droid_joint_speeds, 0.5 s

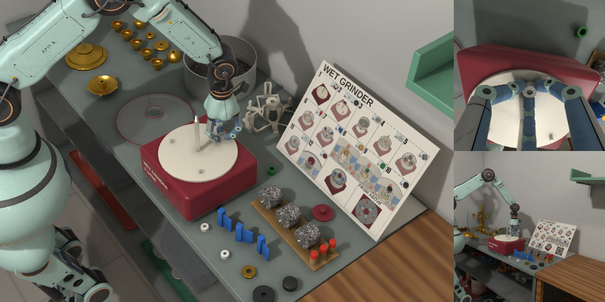R joints 22 41 96 3 38 85, 487 -202 134, 0 0 -100, -34 -94 0, 16, tips 0 -15 146, 14 8 146, -15 8 146. Torso joints 312. Base. Camera -229 -1202 1365, 41 55 -73, 81 -59 0

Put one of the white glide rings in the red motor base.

[0.00, 0.00, 0.00, 0.00, 0.00, 0.00, 0.75, 0.000, -0.048, 0.013, 0.052, 0.029, 0.019, -0.049, 0.031, 0.017, 0.000, 0.000, 0.000, 0.000]
